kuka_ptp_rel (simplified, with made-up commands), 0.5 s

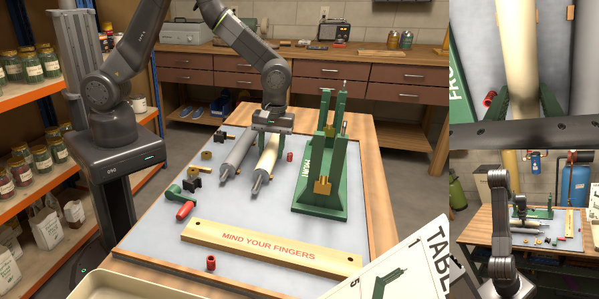R joints -40 46 83 0 51 -81, 501 287 37, 0 -1 -100, -85 -53 0, 44. Torso joints 470. Base. Camera 1025 -314 468, -68 56 -47, 64 77 -1

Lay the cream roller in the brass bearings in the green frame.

PTP_REL {A1 0.22, A2 -6.43, A3 -3.14, A4 0.03, A5 9.51, A6 -0.27}
GRIP(33.9)
